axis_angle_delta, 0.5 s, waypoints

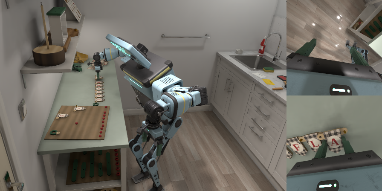R 151 -715 32, -1 0 -100, -39 -92 1, 47. L 428 579 214, 0 0 -100, 0 -100 0, 110. Base. Camera 985 1313 977, -50 -73 -47, -84 54 4

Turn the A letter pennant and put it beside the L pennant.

right position: 0.0 0.3 -1.1; rotation: 0.01 0.00 -1.00 0.5; gripper: 3.7
left position: 0.0 0.0 0.0
base: 0.0 0.0 0.0
